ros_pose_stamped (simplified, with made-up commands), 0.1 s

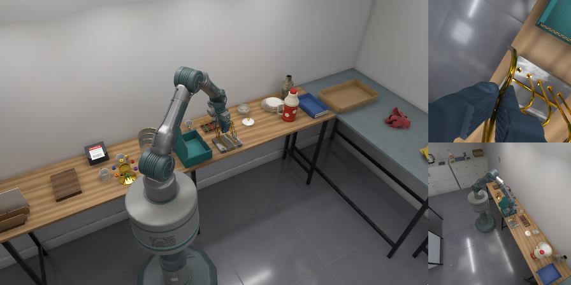R 506 -351 991, -9 -17 -98, 80 58 -17, 4. Base. Camera -983 -197 2283, 73 -4 -68, -7 -100 -1
pose: {position: {x: 0.5063, y: -0.3508, z: 0.9907}, orientation: {x: -0.449, y: -0.888, z: 0.095, w: 0.000}}
gripper: {position: 0.0036}
base: {forward: 0.0000, left: 0.0000, turn_left: 0.000}

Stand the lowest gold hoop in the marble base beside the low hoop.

pose: {position: {x: 0.5228, y: -0.3852, z: 0.9461}, orientation: {x: -0.517, y: -0.856, z: 0.028, w: -0.005}}
gripper: {position: 0.0000}
base: {forward: 0.0000, left: 0.0001, turn_left: 0.000}
